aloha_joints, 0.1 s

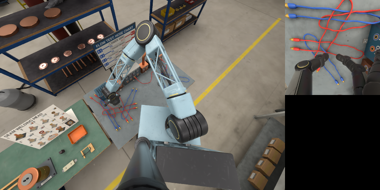R joints -24 72 52 119 -91 49 93, 265 493 121, 0 0 -100, 72 69 0, 21, tips 0 -24 176, 30 125 157, 0 21 178, -30 124 157. Torso joints 784. Base. Head 5 68. Camera -3 209 1060, 38 4 -92, 9 -100 0
[-0.411, 1.259, 0.912, 2.078, -1.587, 0.851, 1.622, 0.14, 0.000, -0.024, 0.176, 0.030, 0.125, 0.157, 0.000, 0.021, 0.178, -0.030, 0.124, 0.157, 0.784, 0.000, 0.000, 0.000, 0.095, 1.179]

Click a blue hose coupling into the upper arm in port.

[-0.310, 1.240, 0.890, 2.092, -1.589, 0.827, 1.272, 0.14, 0.000, -0.024, 0.176, 0.030, 0.126, 0.156, 0.000, 0.021, 0.178, -0.030, 0.124, 0.158, 0.783, 0.000, 0.000, 0.000, 0.093, 1.178]
